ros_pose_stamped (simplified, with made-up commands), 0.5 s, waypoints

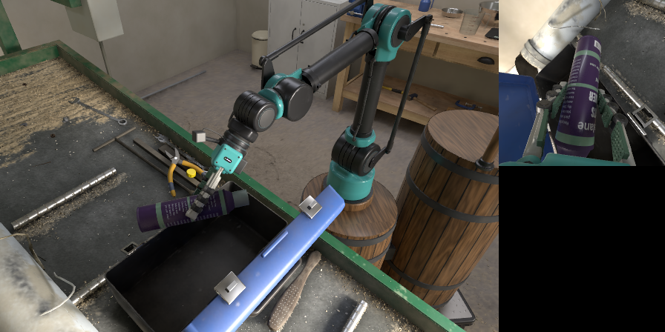R 750 359 1128, 58 40 -71, 8 -89 -44, 58. Camera 663 926 1707, -5 -77 -64, -100 8 -1
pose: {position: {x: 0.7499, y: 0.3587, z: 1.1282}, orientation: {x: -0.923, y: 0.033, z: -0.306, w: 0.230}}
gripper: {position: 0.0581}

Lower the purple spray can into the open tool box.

pose: {position: {x: 0.7275, y: 0.3920, z: 1.1172}, orientation: {x: -0.914, y: -0.150, z: -0.334, w: 0.172}}
gripper: {position: 0.0484}
